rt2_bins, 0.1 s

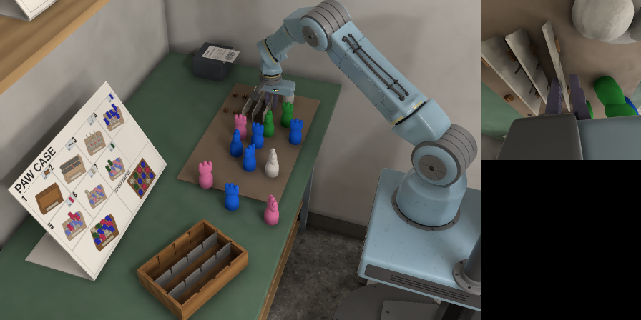R 570 -320 845, 0 0 -100, -100 -1 0, 13. Base. Camera 202 998 1866, 24 -69 -68, -94 -34 1

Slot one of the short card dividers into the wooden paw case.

0 128 128 128 128 128 128 255 128 128 128
